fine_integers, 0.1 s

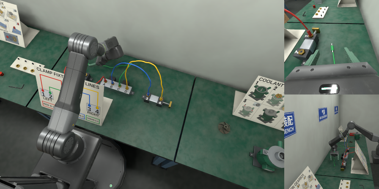R 643 167 66, -17 82 -55, 98 20 0, 80. Base. Camera 36 -381 1088, 42 12 -90, 33 -94 3
64266,16695,6638,-14231,-17489,-7712,8015,0,0,0

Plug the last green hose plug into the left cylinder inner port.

63949,18525,5239,-14089,-17562,-7621,4015,1,2,0
